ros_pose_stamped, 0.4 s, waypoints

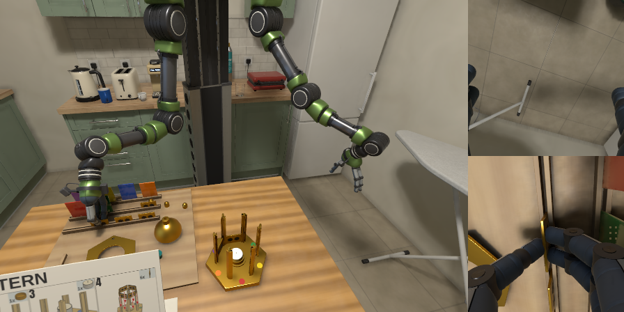R 411 -597 905, 11 -10 -99, -96 24 -13, 0, tips 0 -8 144, 12 7 146, -12 7 146. L 568 399 839, 0 0 -100, -100 0 0, 126, tips 0 75 145, 12 -74 147, -12 -74 147. Base. Camera 1056 -428 1484, -75 38 -54, 45 89 1
right_pose: {position: {x: 0.4107, y: -0.5971, z: 0.9049}, orientation: {x: -0.613, y: 0.786, z: -0.075, w: 0.012}}
right_gripper: {position: 0.0000}
right_thumb: {thumb_x: 0.0000, thumb_y: -0.0085, thumb_z: 0.1442}
right_index: {index_x: 0.0115, index_y: 0.0067, index_z: 0.1458}
right_middle: {middle_x: -0.0115, middle_y: 0.0065, middle_z: 0.1460}
left_pose: {position: {x: 0.5676, y: 0.3989, z: 0.8393}, orientation: {x: -0.707, y: 0.708, z: 0.001, w: 0.000}}
left_gripper: {position: 0.1261}
left_thumb: {thumb_x: 0.0000, thumb_y: 0.0752, thumb_z: 0.1454}
left_index: {index_x: 0.0115, index_y: -0.0741, index_z: 0.1465}
left_middle: {middle_x: -0.0115, middle_y: -0.0741, middle_z: 0.1465}
base: {forward: 0.0000, left: 0.0000, turn_left: 0.000}

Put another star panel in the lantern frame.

right_pose: {position: {x: 0.4134, y: -0.5948, z: 0.9204}, orientation: {x: -0.616, y: 0.784, z: -0.075, w: 0.013}}
right_thumb: {thumb_x: 0.0000, thumb_y: 0.0047, thumb_z: 0.1374}
right_index: {index_x: 0.0115, index_y: -0.0043, index_z: 0.1410}
right_middle: {middle_x: -0.0115, middle_y: -0.0063, middle_z: 0.1403}
left_pose: {position: {x: 0.5675, y: 0.3987, z: 0.8393}, orientation: {x: -0.707, y: 0.708, z: 0.001, w: 0.000}}
base: {forward: 0.0000, left: 0.0001, turn_left: 0.000}
